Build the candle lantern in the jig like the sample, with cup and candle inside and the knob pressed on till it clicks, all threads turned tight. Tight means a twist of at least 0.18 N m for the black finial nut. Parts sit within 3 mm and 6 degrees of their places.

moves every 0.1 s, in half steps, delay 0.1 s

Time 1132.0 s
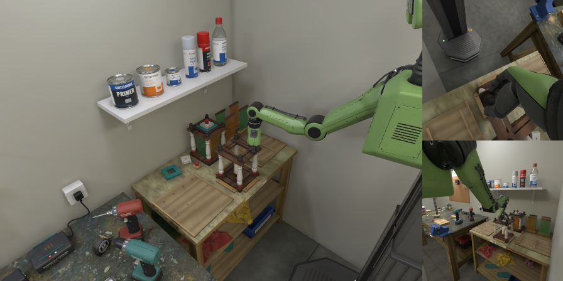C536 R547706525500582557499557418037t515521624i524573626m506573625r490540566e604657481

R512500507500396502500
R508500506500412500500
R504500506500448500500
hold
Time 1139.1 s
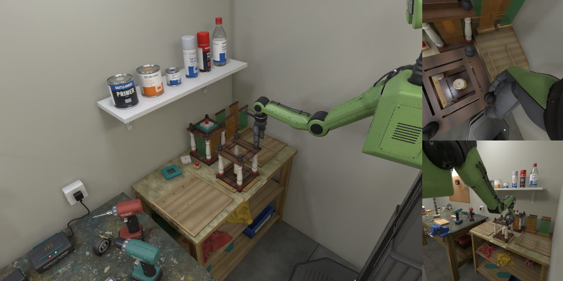C536 R547706527503583444498556583038t515520624i524573626m507572625r490541565e607653491

R488500495498382498500
R490498493498382498500
R490498491498382500500
R491500488498382500500
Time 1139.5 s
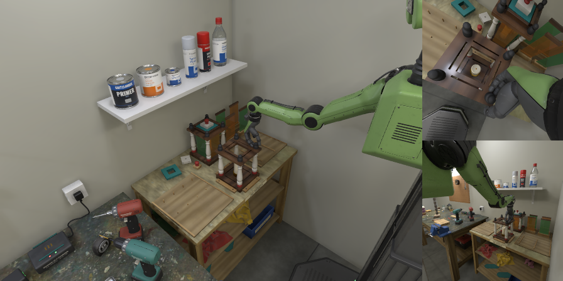C536 R546706527542582460443558559038t515520624i524573626m507572625r490541565e602648492

R495500486498382500500
R497500486498382500500
R501500486498384500500
R503500486498384500500
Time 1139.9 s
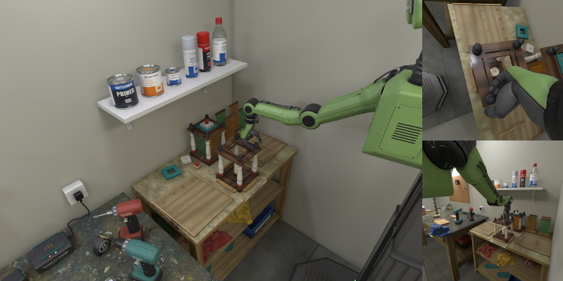C536 R546706526557581511420558487038t515520624i524573626m507572625r490541565e598646489

R507500488498382500500
R509500490498382500500
R512500491498382500500
R512500495498382500500
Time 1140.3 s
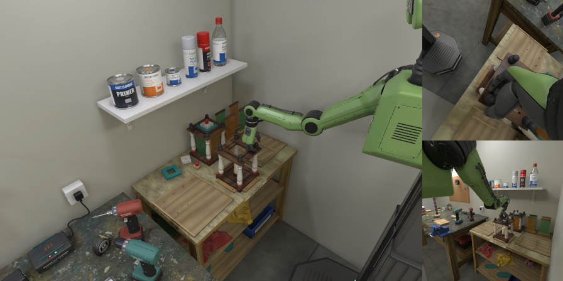C536 R546706525535582546450557435038t515520624i524573626m507572625r490541565e600650485

R514500497498382500500
R514500501498382502500
R514500505500384502500
R512500507500396502500
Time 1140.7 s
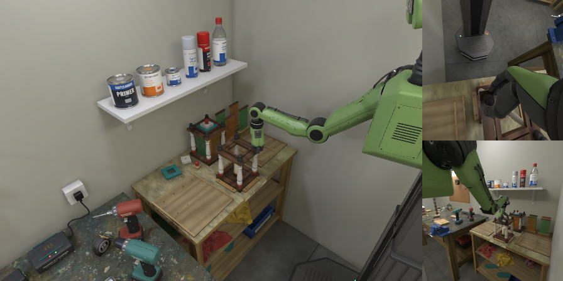C536 R547706525487582555516557419038t515520624i524573626m507572625r490541565e605657481

R508500508500414500500
R504500506500448500500
hold
hold
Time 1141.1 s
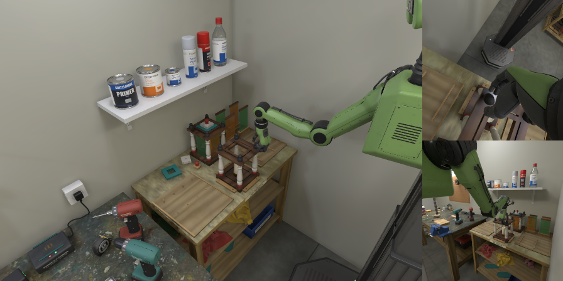C536 R548706525461582542553557438038t515520624i524573626m507572625r490541565e609661480

hold
R500500500500500500500t500505500i500494500m499496500
hold
Rt500505500i500494500m500496500
Rt500505500i500494500m500496500
